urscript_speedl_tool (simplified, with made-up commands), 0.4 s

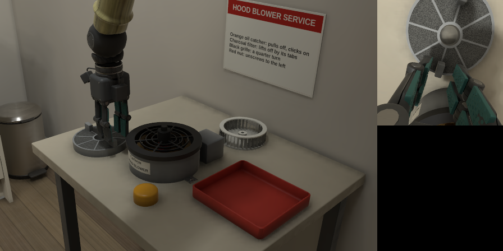R -178 467 929, 0 100 0, 74 0 68, 36. Camera 532, 1 44 90, 100 -2 0

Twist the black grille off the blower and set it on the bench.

speedl(in_tool([-0.064, 0.031, -0.137, -0.01, 0.01, 0.54]), a=5)
rq_move(133)
